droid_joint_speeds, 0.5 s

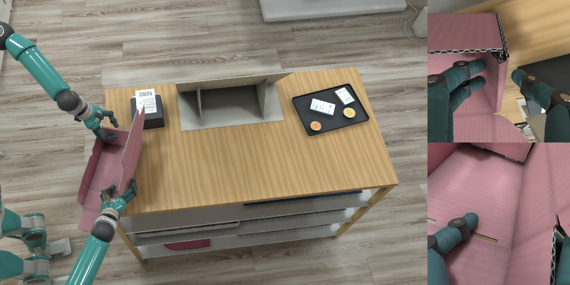R joints 69 54 -66 99 95 -21 41, 533 1 844, 29 82 -49, 95 -17 27, 58, tips 0 -33 144, 12 47 146, -12 38 147. L joints 109 74 -102 115 68 -50 -43, 547 215 886, 44 -10 -89, 44 89 12, 30, tips 0 24 145, 12 -23 147, -12 -24 147. Torso joints 439. Base. Camera 697 -610 2203, 14 45 -88, 96 -27 1

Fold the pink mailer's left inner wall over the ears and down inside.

[0.02, 0.01, -0.04, 0.04, -0.15, 0.05, 0.12, 0.53, 0.000, 0.000, 0.000, 0.000, 0.000, 0.000, 0.000, 0.000, 0.000, 0.15, -0.65, -0.15, -0.67, 0.64, -0.76, -0.32, 0.77, 0.000, 0.000, 0.000, 0.000, 0.000, 0.000, 0.000, 0.000, 0.000, 0.001, 0.000, 0.000, 0.000]
